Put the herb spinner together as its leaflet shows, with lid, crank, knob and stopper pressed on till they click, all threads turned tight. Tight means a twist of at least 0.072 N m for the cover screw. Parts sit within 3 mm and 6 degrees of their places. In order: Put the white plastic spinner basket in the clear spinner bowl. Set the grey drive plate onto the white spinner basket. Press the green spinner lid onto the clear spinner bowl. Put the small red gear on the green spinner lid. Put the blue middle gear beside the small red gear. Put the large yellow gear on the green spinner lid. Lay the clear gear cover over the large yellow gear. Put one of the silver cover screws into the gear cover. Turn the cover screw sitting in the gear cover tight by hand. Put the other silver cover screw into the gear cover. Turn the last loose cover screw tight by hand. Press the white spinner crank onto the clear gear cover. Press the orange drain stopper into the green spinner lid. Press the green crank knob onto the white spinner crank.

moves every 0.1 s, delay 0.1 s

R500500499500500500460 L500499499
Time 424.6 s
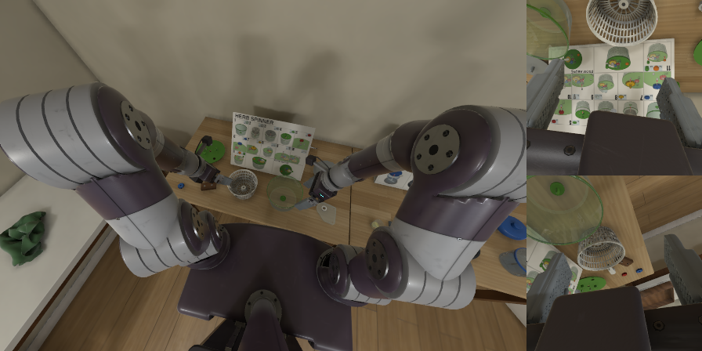C559 R535646316456590506456484411094e556536278 L459643337528590533421503561094e456533282

R495504503500499499460 L492499502502503504500
R487510509500497498464 L479499507505507509500
R477516515501495496500 L465498512506512515500
R469522520502493494500 L455498515505517521500
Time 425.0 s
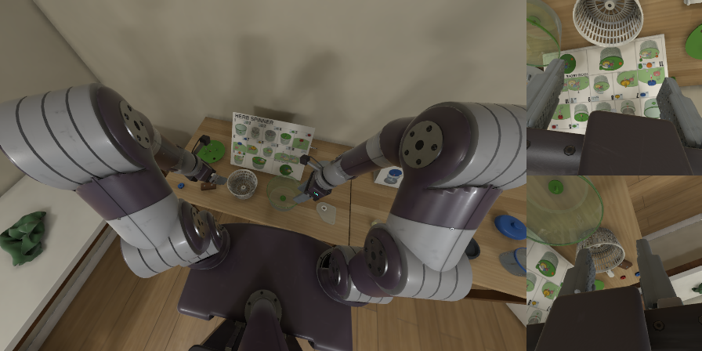C559 R531649319458591504459485410044e554537282 L453642339523591536426492566094e455533282

R465525523502492494500 L448498517504520523500
R464526524503493494500 L446497517502521524500
R465525524503493494500 L447497516499522524500
R465525524503493494500 L449497515497523523500
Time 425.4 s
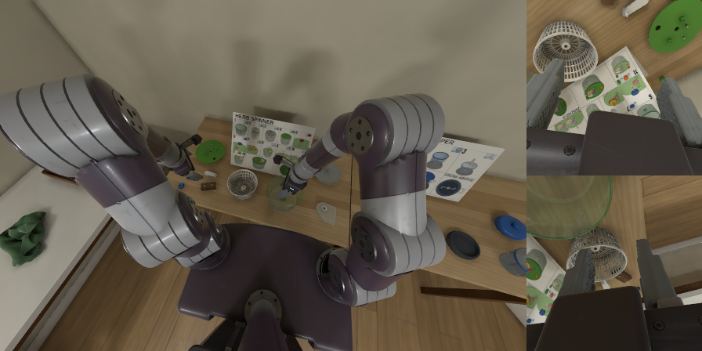C559 R516661328468595502468491406044e544545295 L431641346502593536456468584094e452534286

R464525524503494494500 L450497514495524521500
R465525524502494494500 L452497513493523519500
R465526524502494493500 L459497511493519516500
R465525524502495493500 L471498507494514512500
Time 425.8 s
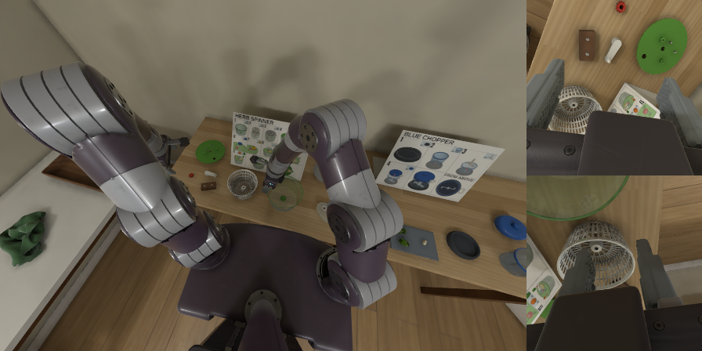C559 R501672339478598501477496403044e530556306 L409640353486594530498469595094e445536294

R465525524502495493500 L483498503496509508500
R465526523501495493500 L494498500
R466525522501496493500
R468524522501496492500
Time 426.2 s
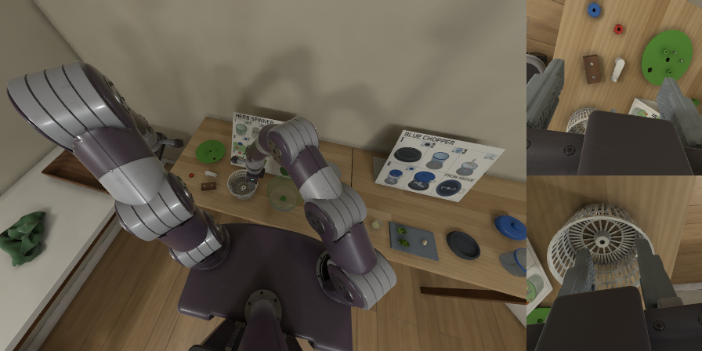C559 R485684350490599500484498401044e516572313 L403640354481594528512474596094e442537297

R474520519501496493500
R481515514501497495500
R489508508
R496503502
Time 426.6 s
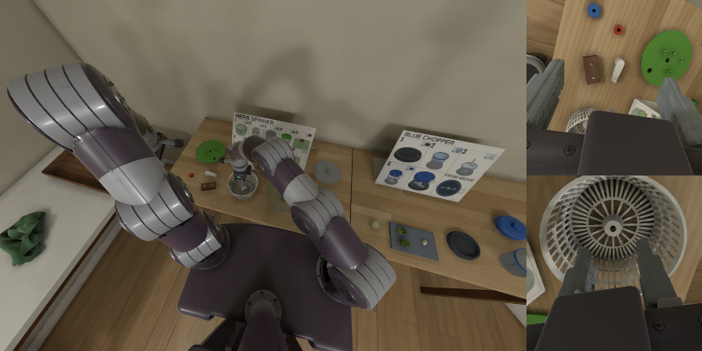C559 R474692358500600499489499401044e507590316 L403640354481594528511474596094e443537297

R500499499501500500500
hold
hold
hold
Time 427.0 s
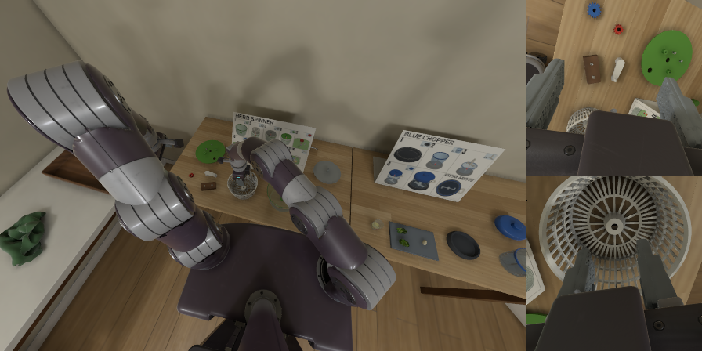C559 R474692358500600500489500401044e506592316 L403640354481594528511474596094e443537298

hold
L502498498
hold
hold
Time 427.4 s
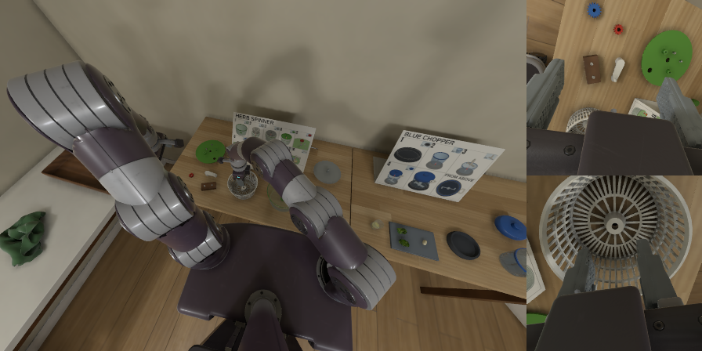C559 R474692358500600500489500401044e506592316 L403640354481594528511474596094e443537297

hold
R500500499
R500508499
R501517498
R501523498
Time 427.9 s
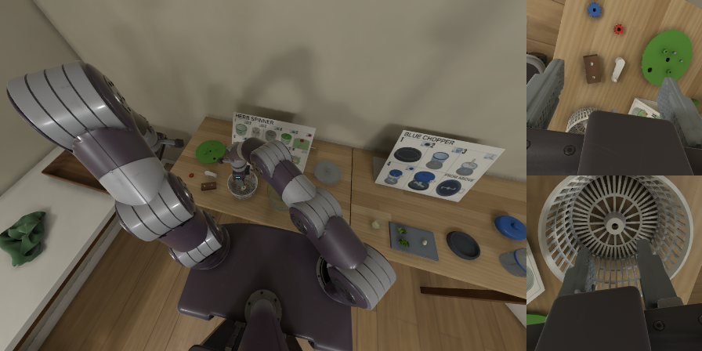C559 R474694358500600500489500401044e506593316 L403640354481594528511474596094e443537297

R501527498
R500528498
R500526498
R501522498
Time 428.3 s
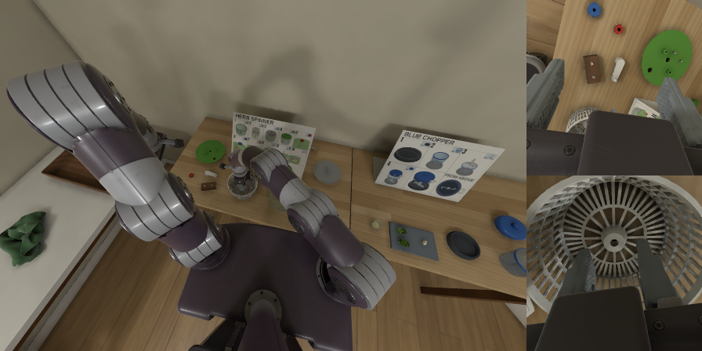C559 R473706358501600500489500401044e505603317 L403640354481594528511474596094e443537297

R501517499
R501509499
hold
hold
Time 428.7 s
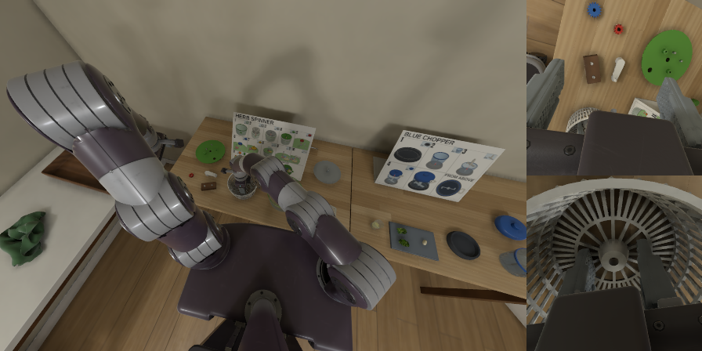C559 R473714358500600500489500401044e505611317 L403640354481594528511474596094e443537297

hold
hold
R501499499500500501460
R501499499500500501460
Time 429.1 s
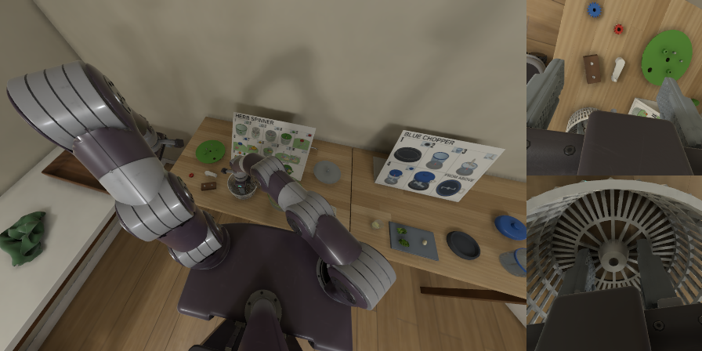C559 R473713358500600500489500401044e505611317 L403640354481594528511474596094e443537297

R501499499500500500461
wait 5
R501499498
hold
hold
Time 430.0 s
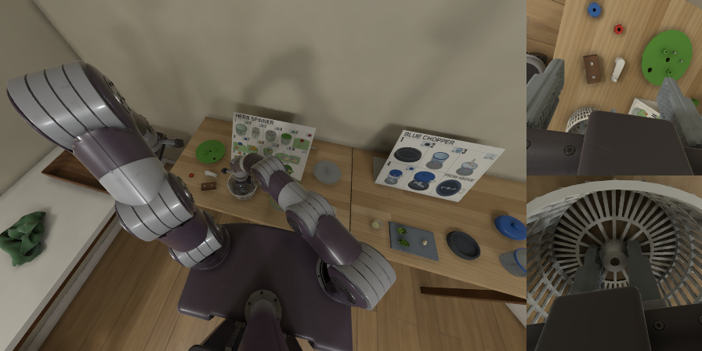C559 R473713358500600500489500401027e505610317 L403640354481594528511474596094e443537297

R501486498
R500471499
R500458499
R503452498
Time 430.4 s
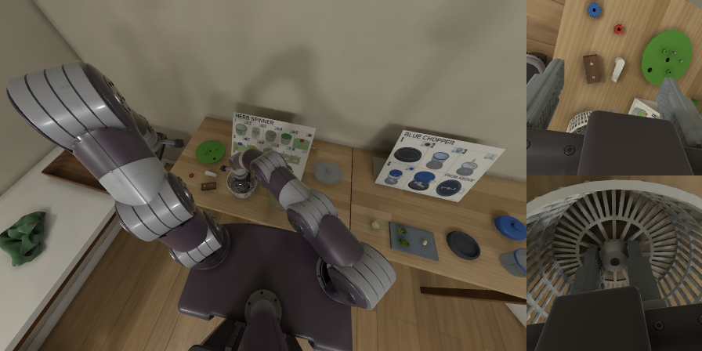C559 R473706358500600500489500401027e505604317 L403640354481594528511474596094e443537297

R510453497500501500500
R518460495500503500500
R529468491499505499500
R539477488499506499500
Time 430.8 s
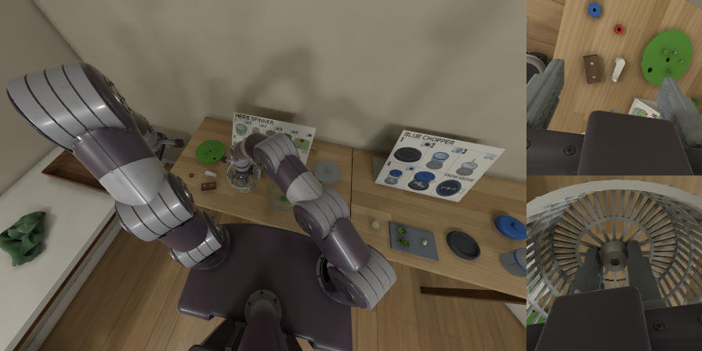C559 R479687356499600501486501401027e508585315 L403640354481594528511474596094e443537297

R546484486499507500500
R551487485499509500500
R552488484500510499500
R552489484500510499500
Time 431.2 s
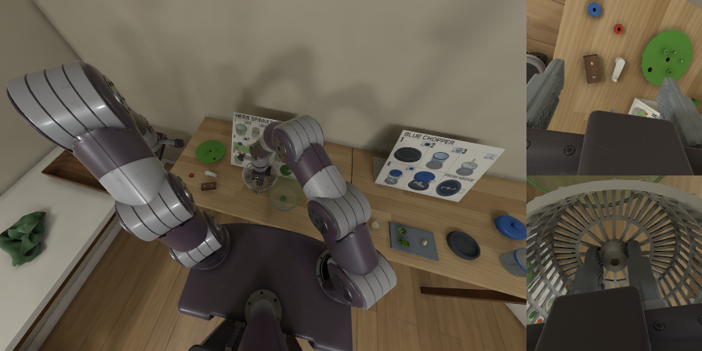C559 R499681350498600501474500403027e519571314 L403640354481594528511474596094e443537297

R552490483499511499500
R551492484499511499500
R541499487500509499500
R528508491500506499500
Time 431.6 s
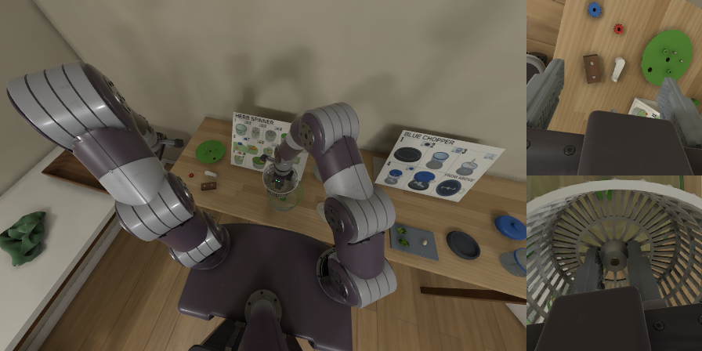C559 R521678344499600501459500409027e531561312 L403640354481594528511474596094e442537297

R516515494500504499500
R507518497
R503511498
hold
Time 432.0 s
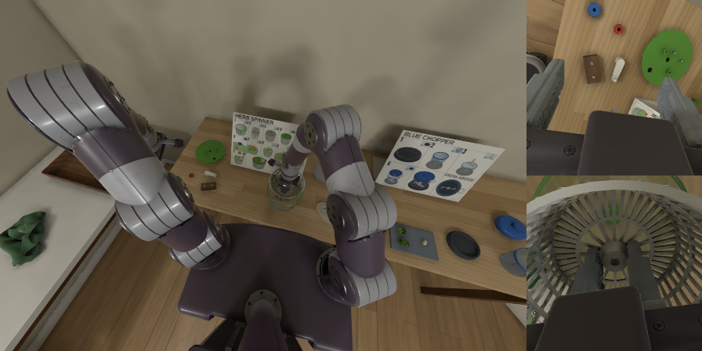C559 R526685342500600500455500411027e535564315 L403640354481594528511474596094e442537297

hold
hold
R501511500
R502523501
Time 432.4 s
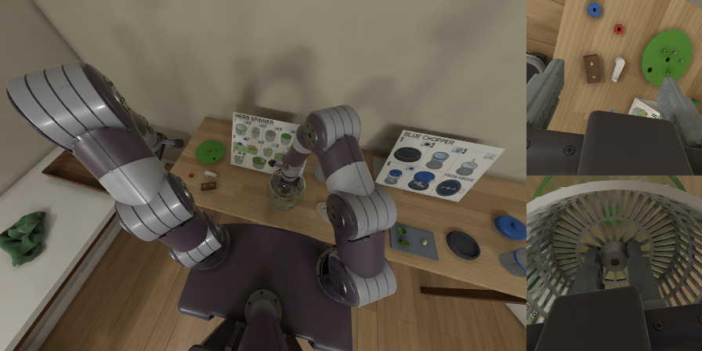C559 R526685342500600501455501411027e535565316 L403640354481594528511474596094e442537298

R502532501
R501535499
R501530498
R501522497
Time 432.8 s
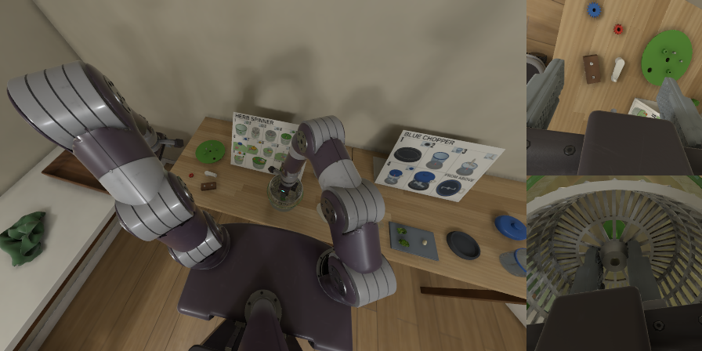C559 R527700343500600500455500411027e533576321 L403640354481594528511474596094e442537297

R501511498
hold
hold
hold
R501501499
